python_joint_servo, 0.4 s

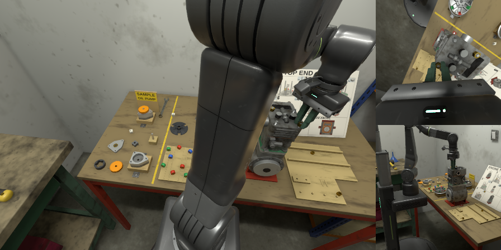R joints 34 12 90 0 77 20, 341 -269 1134, 0 0 -100, 81 59 0, 12. Torso joints 474. Base. Head 9 46. Camera -90 12 1517, 69 11 -72, 15 -99 0
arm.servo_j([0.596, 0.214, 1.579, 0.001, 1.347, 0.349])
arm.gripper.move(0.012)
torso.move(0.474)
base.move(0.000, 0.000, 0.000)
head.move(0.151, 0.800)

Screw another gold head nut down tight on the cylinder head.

arm.servo_j([0.596, 0.215, 1.579, 0.001, 1.346, 1.265])
arm.gripper.move(0.000)
head.move(0.148, 0.798)
